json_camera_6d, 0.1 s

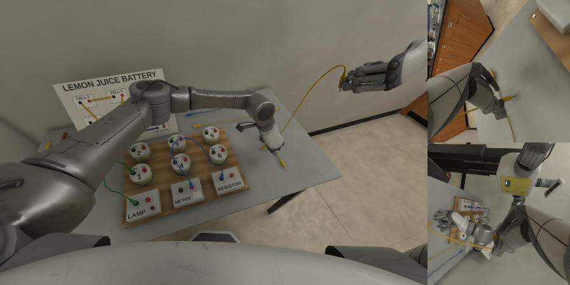R 343 -161 411, -68 -10 73, -60 64 -47, 0, tips 18 40 123, 19 61 124, 7 47 72, -11 45 64. L 234 10 683, 17 12 98, -57 -80 20, 12, tips 16 -31 122, 18 -71 124, 7 -47 80, -11 -43 71. Base. Camera 616, 0 -59 -81
{"right": {"position": [0.343, -0.161, 0.411], "rotation": [0.423, 0.757, 0.498, -0.604, 0.645, -0.468], "gripper": 0.000, "thumb": [0.018, 0.040, 0.123], "index": [0.019, 0.061, 0.124], "middle": [0.007, 0.047, 0.072], "ring": [-0.011, 0.045, 0.064]}, "left": {"position": [0.234, 0.010, 0.683], "rotation": [-0.803, 0.592, 0.066, -0.571, -0.797, 0.198], "gripper": 0.012, "thumb": [0.016, -0.031, 0.122], "index": [0.018, -0.071, 0.124], "middle": [0.007, -0.047, 0.080], "ring": [-0.011, -0.043, 0.071]}, "base": [0.000, 0.000, 0.000]}

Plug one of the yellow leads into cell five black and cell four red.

{"right": {"position": [0.343, -0.161, 0.410], "rotation": [0.422, 0.757, 0.498, -0.604, 0.645, -0.468], "gripper": 0.000, "thumb": [0.017, 0.044, 0.121], "index": [0.020, 0.057, 0.122], "middle": [0.007, 0.047, 0.072], "ring": [-0.011, 0.045, 0.064]}, "left": {"position": [0.241, 0.014, 0.709], "rotation": [-0.796, 0.603, 0.062, -0.584, -0.790, 0.185], "gripper": 0.012, "thumb": [0.017, -0.031, 0.123], "index": [0.018, -0.070, 0.123], "middle": [0.007, -0.047, 0.080], "ring": [-0.011, -0.043, 0.071]}, "base": [0.000, 0.000, 0.000]}
